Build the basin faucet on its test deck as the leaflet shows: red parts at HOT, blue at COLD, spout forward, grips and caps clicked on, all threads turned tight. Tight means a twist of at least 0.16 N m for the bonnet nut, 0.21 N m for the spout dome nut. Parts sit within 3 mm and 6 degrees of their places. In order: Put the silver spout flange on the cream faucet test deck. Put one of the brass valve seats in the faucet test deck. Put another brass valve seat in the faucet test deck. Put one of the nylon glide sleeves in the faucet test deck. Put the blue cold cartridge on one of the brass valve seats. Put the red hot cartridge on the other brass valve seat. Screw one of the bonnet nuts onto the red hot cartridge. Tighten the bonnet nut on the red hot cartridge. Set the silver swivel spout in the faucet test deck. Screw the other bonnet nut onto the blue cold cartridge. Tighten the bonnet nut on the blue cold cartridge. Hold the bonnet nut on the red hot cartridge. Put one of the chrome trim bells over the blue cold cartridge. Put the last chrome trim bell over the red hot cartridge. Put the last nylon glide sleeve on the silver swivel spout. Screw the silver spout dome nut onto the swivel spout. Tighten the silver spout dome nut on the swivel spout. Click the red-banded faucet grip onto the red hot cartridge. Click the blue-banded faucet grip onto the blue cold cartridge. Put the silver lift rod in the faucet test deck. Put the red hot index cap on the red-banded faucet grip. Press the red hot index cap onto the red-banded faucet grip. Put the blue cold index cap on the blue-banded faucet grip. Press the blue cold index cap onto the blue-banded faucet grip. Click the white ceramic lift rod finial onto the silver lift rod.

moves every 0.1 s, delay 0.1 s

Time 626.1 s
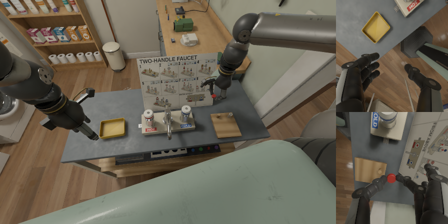C558 R557624353499600503460496592017t500481645i523579645m500515646r477578645e617534313 L434604294500600500580500440057t500538645i523463647m500463647r477464646e377507253 E483557

R446499487500495500500
R445499487500495501500
R445499487500495501500e455493523
R446499487500495501500e451494521
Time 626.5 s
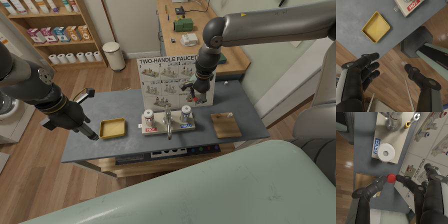C558 R533625348499600503454497589017t500481645i523579645m500515646r477578645e600529325 L434604294500600500580500440057t500538645i523463647m500463647r477464646e378507253 E483557

R446499487500496500500e451497519
R446499487500496501500e450498515
R447499487500496501500e449497511
R450500488500496501500
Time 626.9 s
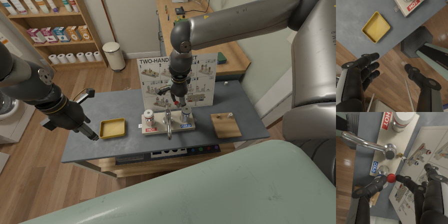C558 R510625343499600503448497585017t500481645i523579645m500515646r477578645e579527333 L434604294500600500580500440057t500538645i523463647m500463647r477464646e378507253 E483557

R455501489500496500500
R461501491500496500500
R471503493500496501500
R478505494500497501500
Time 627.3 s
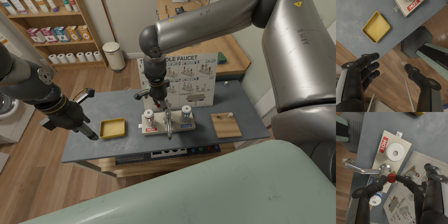C558 R490625338499600503443497582017t500481645i523579645m500515646r477578645e559527335 L434604294500600500580500440057t500538645i523463647m500463647r477464646e378507253 E483557

R487507496
R494507497500499501500
hold
R500500499
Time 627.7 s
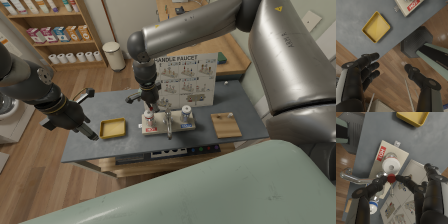C558 R483628337498600503440497580017t500481645i523579645m500515646r477578645e553529336 L434604294500600500580500440057t500538645i523463647m500463647r477464646e378507253 E483557

hold
hold
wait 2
R502500500
R503500500
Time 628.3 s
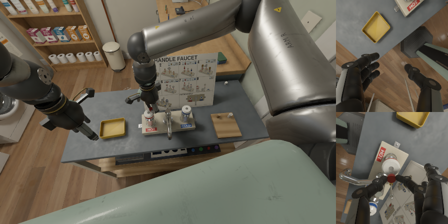C558 R482628337498600503440497580017t500481645i523579645m500515646r477578645e552530336 L434604294500600500580500440057t500538645i523463647m500463647r477464646e378507253 E483557

hold
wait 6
Rt500508497i500499500m500490496r500499500
R500499499e496497499
R498499497
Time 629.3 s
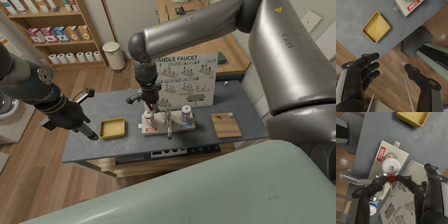C558 R483628337498600503440497580017t500481645i523578645m500515646r477578645e553530336 L434604294500600500580500440057t500538645i523463647m500463647r477464646e378507253 E483557

R497499496
R497500496501500499500
R497499497
R496499497
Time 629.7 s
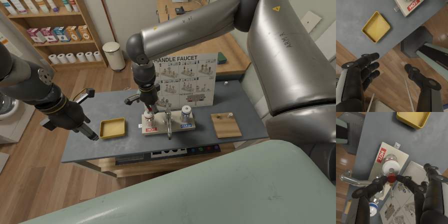C558 R481629336498600503440497580017t500481644i523577645m500516646r477577645e551529335 L434604294500600500580500440057t500538645i523463647m500463647r477464646e378507253 E483557

R496499497
R497500496
R498501497
R499502497
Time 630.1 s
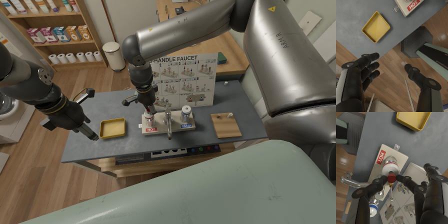C558 R480629335499600503440497580017t500481644i523577645m500516646r477577645e548529335 L434604294500600500580500440057t500538645i523463647m500463647r477464646e378507253 E483557

R499503498
R500504498
R501505499
R501505499
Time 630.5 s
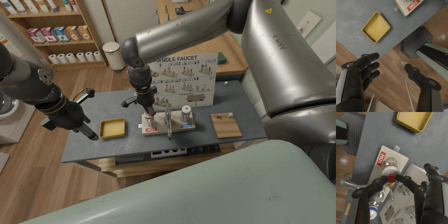C558 R479630334499600503440496580017t500481644i523577645m500516646r477577645e547530335 L434604294500600500580500440057t500538645i523463647m500463647r477464646e378507253 E483557

R501499499
hold
hold
hold
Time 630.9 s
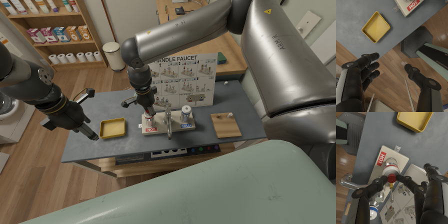C558 R479630334499600503440497580017t500482644i523577645m500516647r477577645e547530336 L434604294500600500580500440057t500538645i523463647m500463647r477464646e378507253 E483557

R501499499
hold
Rt500504499m500493498
Rt500501500m500499500
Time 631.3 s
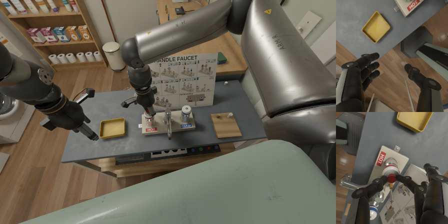C558 R479630334499600503440496580017t500482644i523577645m500516647r477577645e547530335 L434604294500600500580500440057t500538645i523463647m500463647r477464646e378507253 E483557

Rt500499500m500501500
hold
Rt500499500m500501500
Rt500499500
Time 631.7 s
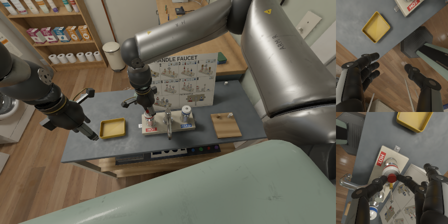C558 R479630334499600503440497580020t500480644i523577645m500518647r477577645e547530335 L434604294500600500580500440057t500538645i523463647m500463647r477464646e378507253 E483557

Rt500497500m500502500
hold
Ri500502499r500502499
Rt500499500i500512493m500502499r500512494
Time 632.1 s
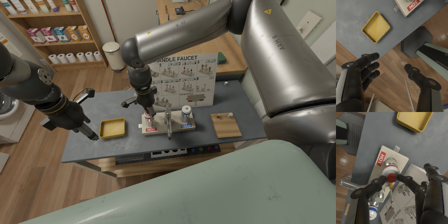C558 R479630334499600503440496580023t500478644i523577645m500519647r477577645e547530335 L434604294500600500580500440057t500538645i523463647m500463647r477464646e378507253 E483557

Ri500514492r500517491
Ri500514492m500502500
R501498499i500515490r500513491
R502495499i500512492r500509493
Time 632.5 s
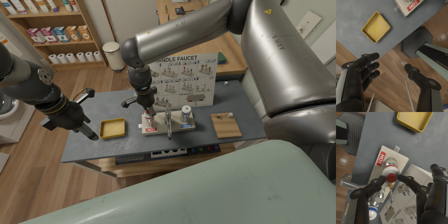C558 R479630334499600503440496580026t500477644i523590638m500521646r477592638e547530335 L434604294500600500580500440057t500538645i523463647m500463647r477464646e378507253 E483557

R502493499r500507494
R502492500i500504497r500504496
R501493500r500502498
Ri500501499r500504496
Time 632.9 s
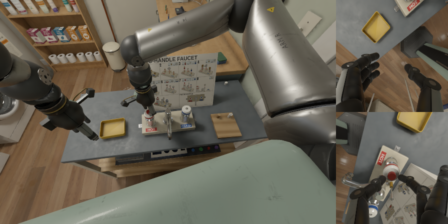C558 R479628334499600503440496580027t500477644i523602630m500522647r477600632e548529335 L434604294500600500580500440057t500538645i523463647m500463647r477464646e378507253 E483557

R501498499r500503498
Rt500500501m500499500r500503497
Rt500503501m500495500
Rt500504501r500502498
